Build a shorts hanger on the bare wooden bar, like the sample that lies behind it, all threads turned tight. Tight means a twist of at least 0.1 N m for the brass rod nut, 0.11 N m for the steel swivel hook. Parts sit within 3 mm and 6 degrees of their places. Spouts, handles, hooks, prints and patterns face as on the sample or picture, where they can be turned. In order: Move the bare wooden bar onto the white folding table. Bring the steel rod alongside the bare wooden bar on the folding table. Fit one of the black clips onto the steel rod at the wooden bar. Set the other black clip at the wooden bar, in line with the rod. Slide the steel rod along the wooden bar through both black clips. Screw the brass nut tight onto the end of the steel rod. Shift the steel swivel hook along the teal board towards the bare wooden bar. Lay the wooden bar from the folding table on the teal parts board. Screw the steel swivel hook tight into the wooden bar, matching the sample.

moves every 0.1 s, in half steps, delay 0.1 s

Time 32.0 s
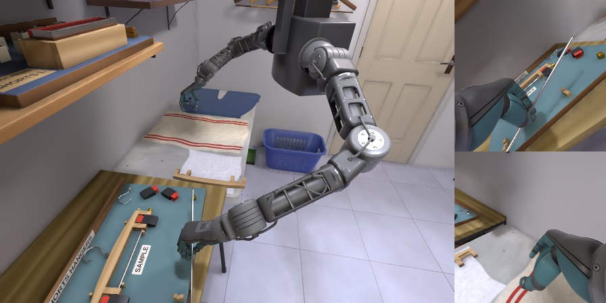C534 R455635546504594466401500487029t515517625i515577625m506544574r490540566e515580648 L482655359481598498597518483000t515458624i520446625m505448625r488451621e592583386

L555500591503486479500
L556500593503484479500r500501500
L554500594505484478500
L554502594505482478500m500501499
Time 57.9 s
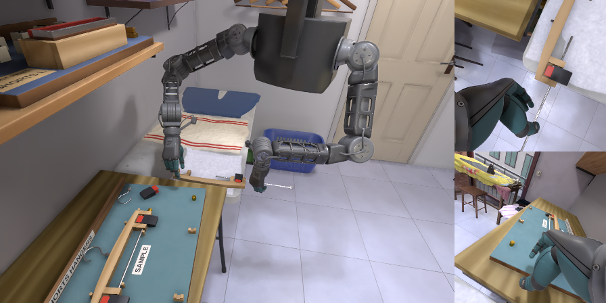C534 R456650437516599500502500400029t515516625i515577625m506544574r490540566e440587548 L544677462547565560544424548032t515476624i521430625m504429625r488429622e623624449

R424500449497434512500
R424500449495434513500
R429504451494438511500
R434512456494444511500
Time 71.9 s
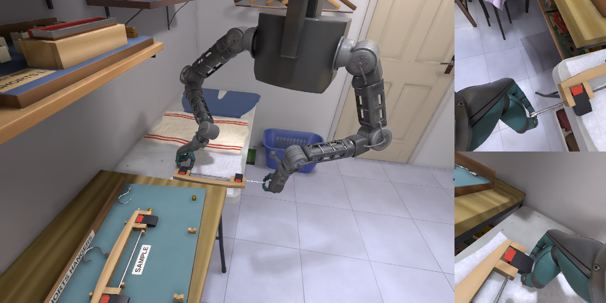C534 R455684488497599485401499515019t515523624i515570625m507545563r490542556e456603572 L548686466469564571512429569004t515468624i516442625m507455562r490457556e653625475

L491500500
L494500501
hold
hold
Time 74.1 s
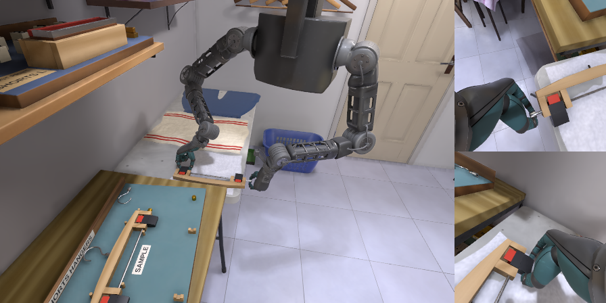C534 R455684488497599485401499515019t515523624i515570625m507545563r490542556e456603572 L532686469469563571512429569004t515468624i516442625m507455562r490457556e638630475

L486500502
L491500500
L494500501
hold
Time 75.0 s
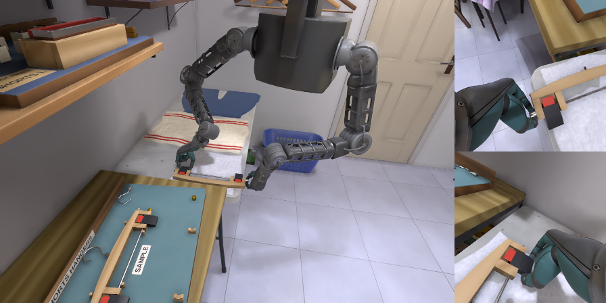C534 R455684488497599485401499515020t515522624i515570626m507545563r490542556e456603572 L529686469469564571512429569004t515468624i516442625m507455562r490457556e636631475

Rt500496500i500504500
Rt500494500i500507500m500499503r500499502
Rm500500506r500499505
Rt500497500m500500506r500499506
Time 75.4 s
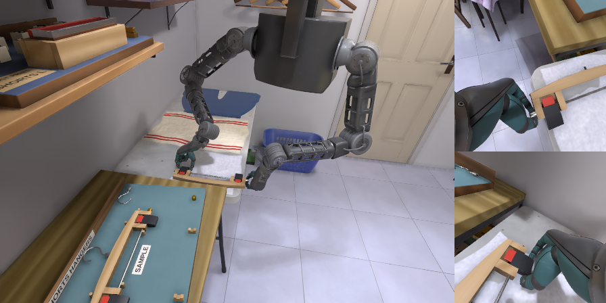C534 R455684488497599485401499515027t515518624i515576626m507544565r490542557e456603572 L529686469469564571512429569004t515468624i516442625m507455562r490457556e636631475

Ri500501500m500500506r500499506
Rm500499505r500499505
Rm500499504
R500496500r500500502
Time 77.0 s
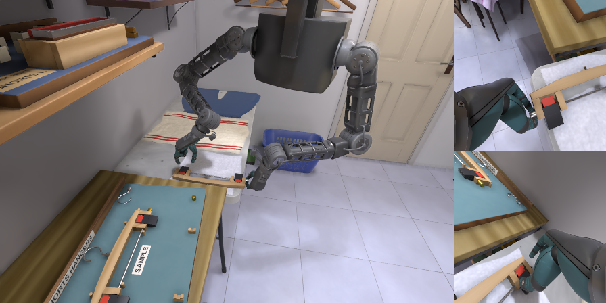C534 R459664473496600505405498469030t515516624i515577626m507543574r490540566e450600563 L529686469469564571512429569004t515468624i516442625m507455562r490457556e636631475

R521466431524440513500
R522466433523440516500
R525466434521440517500e492496440
R525472434519442518500e493492442
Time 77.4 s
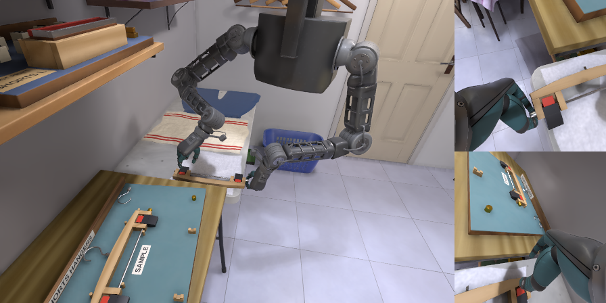C534 R463657460481597517426498432030t515516624i515577626m507543574r490540566e449601551 L529686469469564571512429569004t515468624i516442625m507455562r490457556e636631475

R523476435516442521500
R526484436513440523500
R525490438512440525500
R523494439510440526500
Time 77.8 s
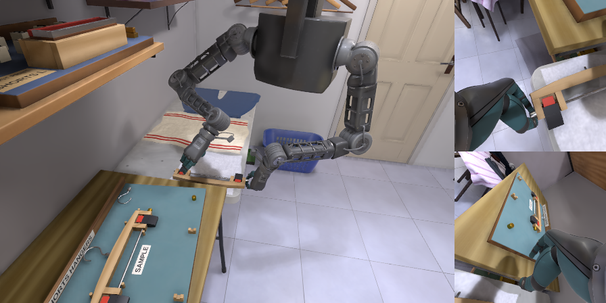C534 R468652445457589514465498406030t515516624i515577626m507543574r490540566e448600538 L529686469469564571512429569004t515468624i516442625m507455562r490457556e636630475

R523496439505440526500
R523500439503440525500
R522502442499442527500e493484475
R521506444496444526500
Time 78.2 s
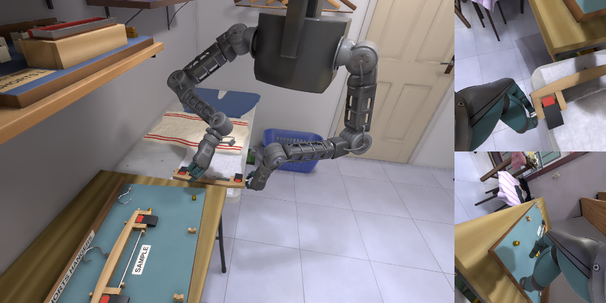C534 R472651433440580498502498400030t515516624i515578626m507543574r490540566e448599533 L529686469469564571512429569004t515468624i516442625m507455562r490457556e636630475

R518512448496446524500 Lt502489498i502512496
R516520458496454520500
R511524466496466515500
R507524477498478510500
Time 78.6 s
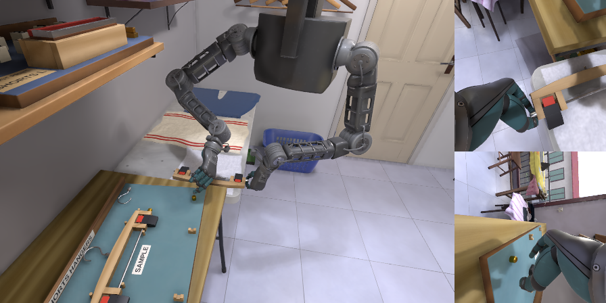C534 R475653422433569473536499407030t515516624i515578626m507543574r490540566e447597530 L529686469469564571512429569005t516468625i517442625m507455562r490457556e636631475

R504522489500488504500
R501516497
hold
hold
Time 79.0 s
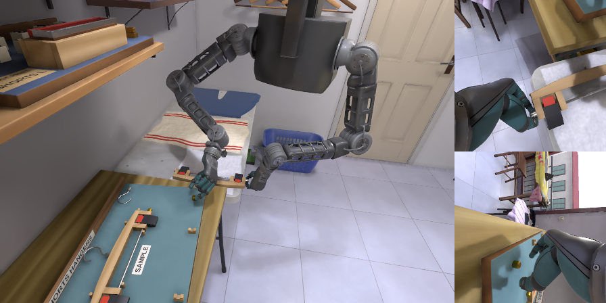C534 R476657420433567468544500410030t515516624i515577626m507543574r490540566e448597529 L529686469469564571512429569005t516468625i517442625m507455562r490457556e636631475

hold
R500502500t500511500i500489500
R500504500t500505499i500495499
R500508500t500503500i500496500
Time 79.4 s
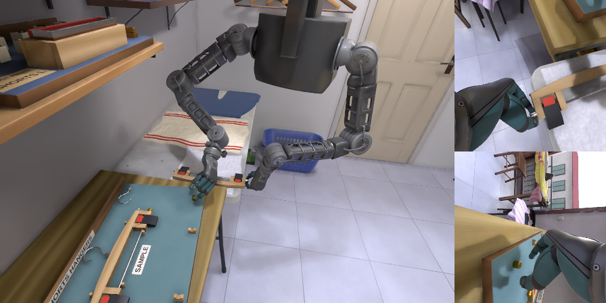C534 R476658420433567468543500410020t515522624i515571626m507543574r490540566e448598529 L529686469469564571512429569005t516468625i517442625m507455562r490457556e636631475

R500510500t500503500i500496500
R500514500t500502500
R500514500t500504500
R500516500t500502500i500497499
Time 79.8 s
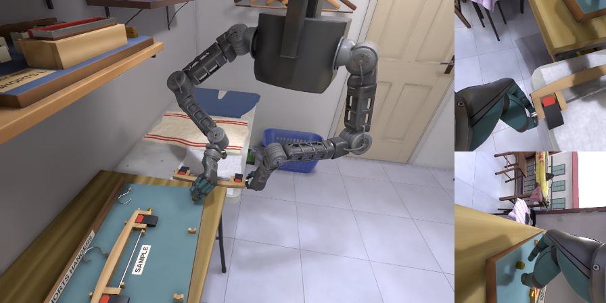C534 R476660419433567468544500410016t515524624i515568626m507543574r490540566e449598529 L529686469469564571512429569005t516468625i517442625m507455562r490457556e636631475

R500516500t501506499i501493498m500500499r500500499
R500516500499498498500t500501500i500498500m499500500r500500501
R500512500t500504499i500496499m500500499r500500499
R498508501t499499501i499504501m500501501r500500501
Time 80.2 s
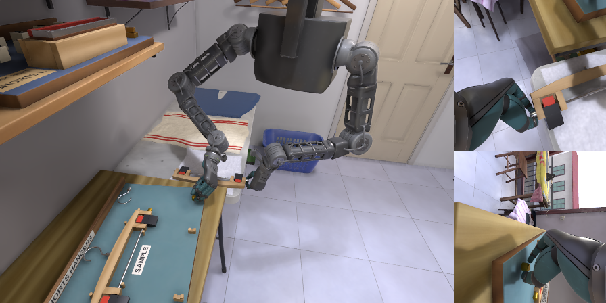C534 R476663419434567467544499410011t516528624i516564625m506543573r490540566e450600529 L529686469469564571512429569005t516468625i517442625m507455562r490457556e636631475

R500504500
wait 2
R500500500
hold
Rt500507500i500495500 Lt501491497i501509497
Lt500497499i500503499
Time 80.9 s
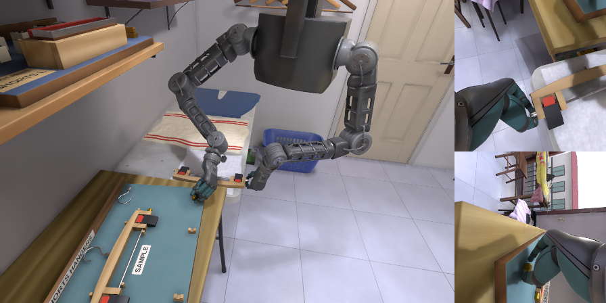C534 R476664419434567467544499410014t515527625i515567625m507544574r490540567e450600529 L529686469469564571512429569005t516468625i517442625m507455562r490457556e636631475

Rt500506500i500494500 Lt500501500i500499500
Rt500506500i501494500 Lt500503500i500497500
Rt500504500i501494500 Lt500505500i500495500
Rt501504498i501496498r500500499 Li499494500m500501505r500502504
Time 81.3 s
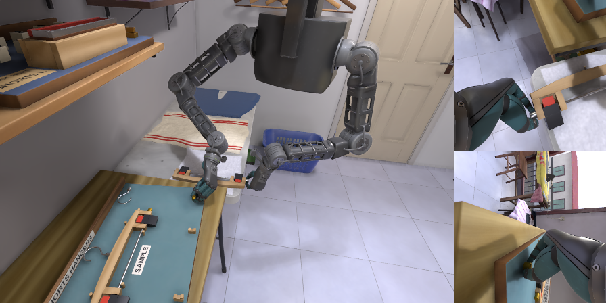C534 R476664419434567467544499410004t515533625i515561626m507544574r490540567e450600529 L529686469469564571512429569008t516470625i516440625m507455562r490457556e636631475

Rt501509497i501492497m500500498r500500497 Lt500502500i499496500m500501504r500503506
Rt502513495i502489495m500500497 Lt500499500m500501508r500503507
Rt501512496i502489496m500500497r500500497 Lm500500505r500501506
Rt501512496m500500497r500500497 Lm500499504r500500504
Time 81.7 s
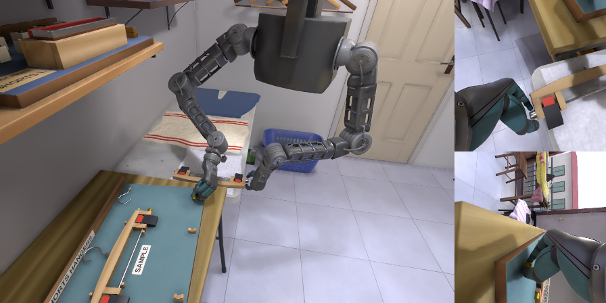C534 R476664419434567467544499410002t515535624i516560625m507544572r490540564e450600529 L529686469469563571512429569012t516473625i515434625m507457569r490460563e636631475

Rm500500497r500500497 L500500500504500498500m500500502
Ri501488497m500500497r500500497 L501502497523500496500m500500502r500500501
L501506493547498492500m500500502
R499492498m500500497r500501497 L501510488572498489500t499500500m499500502
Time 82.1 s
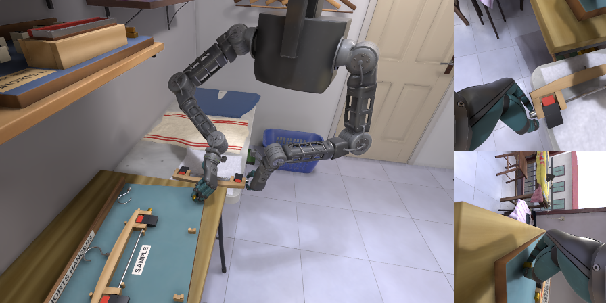C534 R476664420434567467544499410002t515535624i515561626m507544568r490540560e450600529 L529686469470556577510422562012t516472625i515434625m507456572r490460566e633631473

R498484501 L499514494588500486500e433496449
R494474507502502495500t501511497i502488496m500500497r500501498 L498514496591500487500m500500501e426492439
R489472514505504491500 L499512498585500488500e422486441
R482470524508508483500m500500497r500501499 L500512500576500489500e418482451
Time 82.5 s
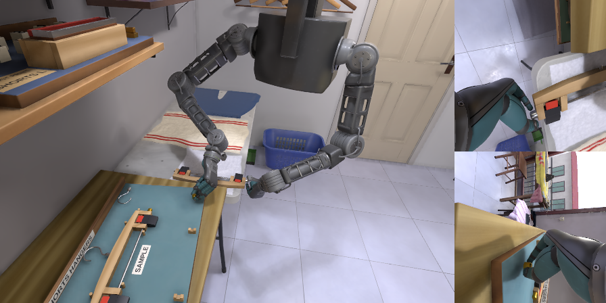C534 R475660420435569468543499410002t515535624i515560626m507544565r490541557e448598530 L529687469472506596502400507012t515472625i515434625m506456574r490460566e619630463

R474468538510512473500 L501510502568500489500e412478461
R462474552514516463500 L501508502549500491500e425482475
R453486565517518455500 L499504503524500495500
R449496572519520450500
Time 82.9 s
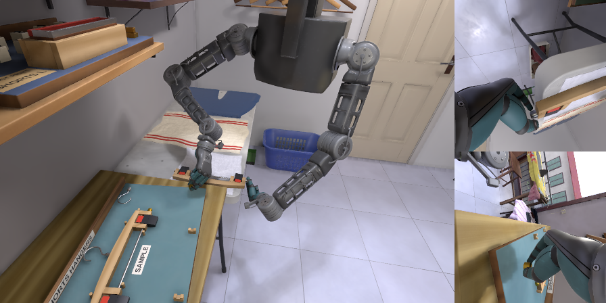C534 R470655429448583479535498406003t515535624i516560626m507544563r490542557e441589540 L529686469471468590496406466012t515472625i515434625m506456574r490460566e605626458

R448502574517522446500
R448506574514522445500
R448512574513520446500
R449518572511520447500
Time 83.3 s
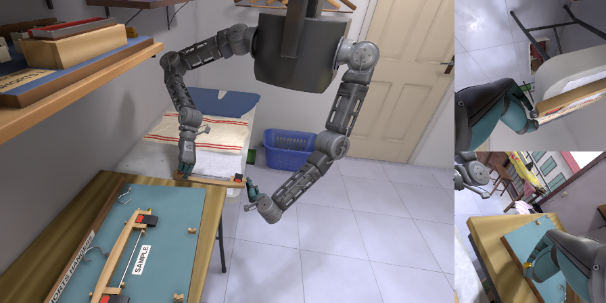C534 R461657445481598495521499402003t515535624i516560626m507544563r490542556e437578554 L529686469471467590496406465012t515472625i515434625m506456574r490460566e605626458

R453524565508518450500
R458528561506518455500
R461530559504518456500
R461534559504516456500e509504533
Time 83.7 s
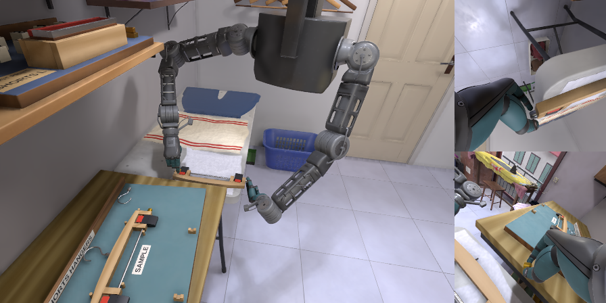C534 R453661457510600500510499400003t515535624i516560626m507544563r490542556e436573561 L529687469471468590496406465012t515472625i515434625m506456574r490460566e605626458

R460536558502516457500e514520535
R460540562502516455500e518528534
R459542565499518454500e519534527
R460548562497518455500e520542515
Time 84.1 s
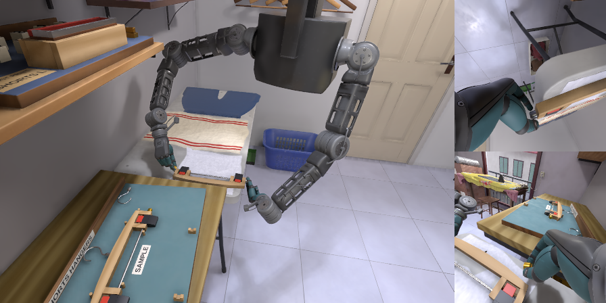C534 R446668469539592499498500400003t515535624i516560626m507544563r490542556e438576568 L529687469471468590496406465012t515472625i515434625m506456574r490460566e605626458

R464556556495516460500
R473556543497512469500
R482552528497508479500e525556488
R491538513499504489500e521546488
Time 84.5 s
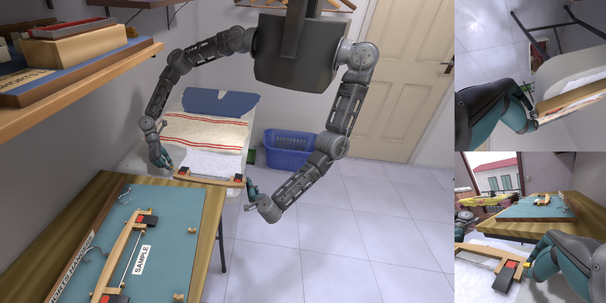C534 R440678481563577492487500401003t515535624i516560626m507544563r490542556e443585569 L529687469471468590496406465012t515472625i515434625m506456574r490460566e605626458

R498528505e516532493 L500500500
R500514500e506514495
R502504499500500500500
R500500500
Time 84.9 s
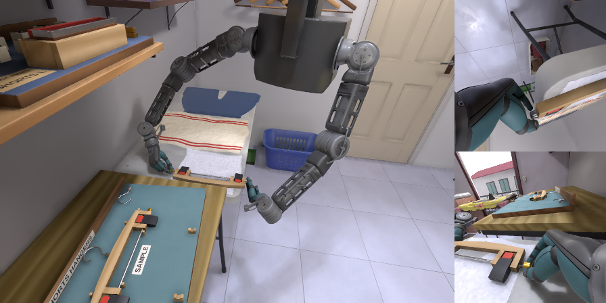C534 R439684482567574490485500401003t515535624i516560626m507544563r490542556e446592567 L529687469471468590496406465012t515472625i515434625m506456574r490460566e605626458

hold
L500500500502500499500t500494500i500505500
L500502500511500499500
R501500502500502500500 L497504499521500497500t500494500i500505500
R501500502500504500500e505504511 L497502499517500499500t500499499i500505500
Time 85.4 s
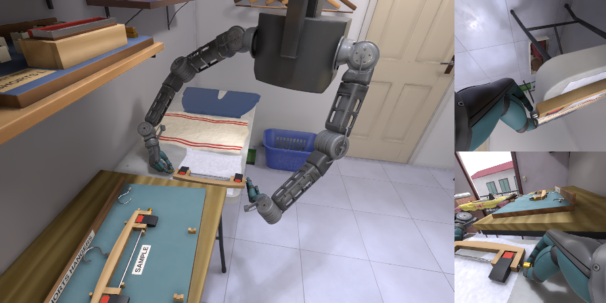C534 R439684482567574490485500401003t515535624i516560626m507544563r490542556e446592567 L529687469471463588496408461007t515469625i516438626m506456574r490460566e600624456

R502500504501504502500e507504515 Li500505500
R506500504500504500500 Lt501495499i501503499
R505500502 Lt501489498i501507498m500500499r500500499
R504500500 Lt501485496i502510496m500500497r500500497
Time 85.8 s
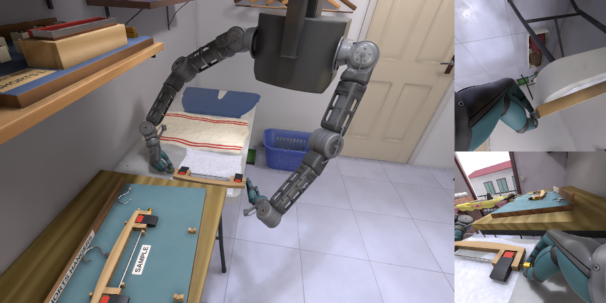C534 R440684483566574488482501402003t515535624i516560626m507544563r490542556e447593570 L529687469471459586495411456005t515468625i516440626m506456574r490460566e597623456

R505500498 Li502511496
R508500498 Li502512496m500500497r500500497
R508500498 Lm500500497r500500497
Lm500500497
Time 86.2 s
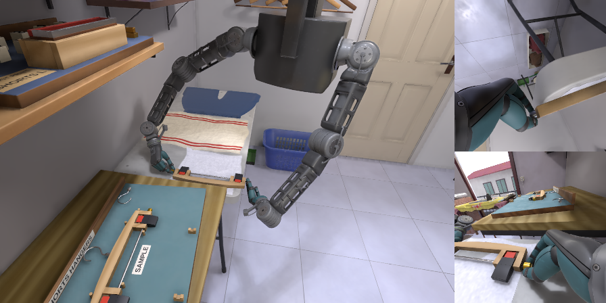C534 R441684482566574488482500402003t515535624i516560626m507544563r490542556e447593570 L529687469471459586495410456003t515467625i516440626m507456571r490460562e597623456

R503498501 Lm500500497r500499497
hold
Lm500500497r500499497
hold
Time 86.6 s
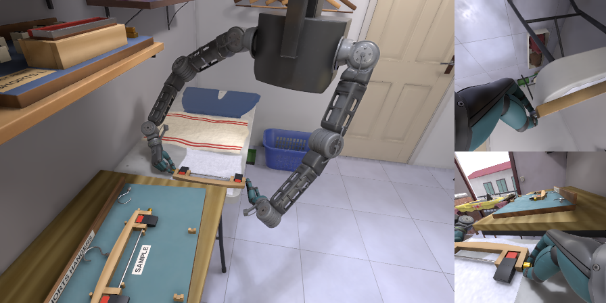C534 R441684482566574488482500402003t515535624i516560626m507544563r490542556e447592570 L529687469471459586495410456003t515467625i516440626m507456567r490459559e597623456

Lm500500497r500499498
L500500500497500499500
L500498500483500501500
L499496498469500505500m500499498r500499499
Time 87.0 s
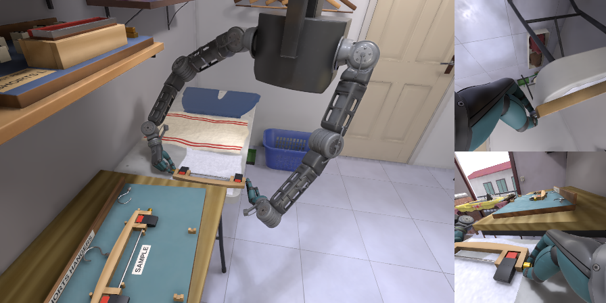C534 R441684482566574488482500402003t515535624i516560626m507544563r490542556e447592570 L529687469471459587495410456003t515467625i516440626m507456564r490458556e598623456

L501494497457500507500
L499492498444498508500
L500490500434498510500
L501488502426500512500
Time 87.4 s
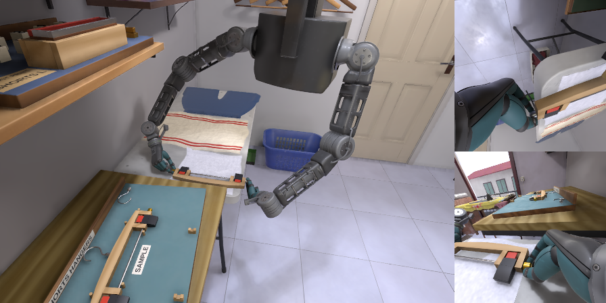C534 R441684482566574488482500402003t515535624i516560626m507544563r490542556e447592570 L529687468472485595499401484004t515467625i516441626m507455562r490457555e613628460

L501486502414500513500
L500484504406500515500
L502484508406500515500
L501486511407500514500e558494515
